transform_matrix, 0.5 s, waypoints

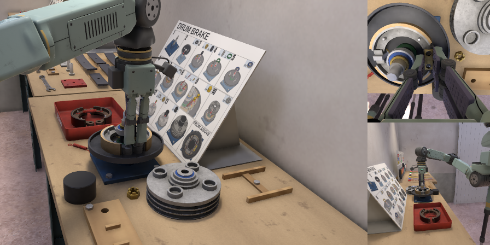R 640 8 98, 0 0 -100, 38 -92 0, 13. Base. Camera 672 -670 410, 9 92 -39, 100 -7 7
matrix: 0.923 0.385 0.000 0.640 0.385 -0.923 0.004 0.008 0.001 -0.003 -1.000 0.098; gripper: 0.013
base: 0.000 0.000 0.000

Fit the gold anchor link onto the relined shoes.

matrix: 0.926 0.376 -0.001 0.639 0.376 -0.926 0.004 0.008 0.001 -0.004 -1.000 0.086; gripper: 0.011
